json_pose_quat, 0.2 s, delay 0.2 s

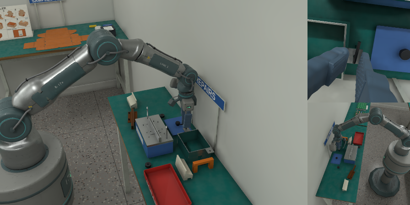R 697 178 93, 1 0 -100, 0 100 0, 17. Base. Camera 438 -901 898, 9 84 -53, 99 -13 -3
{"arm": {"position": [0.697, 0.178, 0.093], "rotation": [0.004, 0.002, 1.000, -0.001], "gripper": 0.017}, "base": [0.000, 0.000, 0.000]}

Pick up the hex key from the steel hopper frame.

{"arm": {"position": [0.697, 0.175, 0.077], "rotation": [0.003, 0.003, 1.000, -0.001], "gripper": 0.010}}
